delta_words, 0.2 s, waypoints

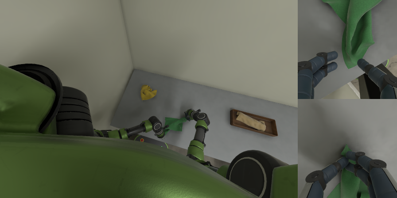R 350 974 261, 3 100 8, 51 6 -86, 0, tips 0 -7 146, 12 6 148, -12 1 146. L 84 956 125, 4 99 15, 51 11 -85, 37, tips 0 28 146, 12 -26 147, -12 -26 146. Base. Head 18 66. Camera 1804, 0 91 41, 100 0 0

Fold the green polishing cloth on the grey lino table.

R right 0t500508496i500491497m500496498 L right 5 up 18 away 13 tipnear 2 ccw 8 tipright 1 open 1t500500500i500500500m500500501 B500500500
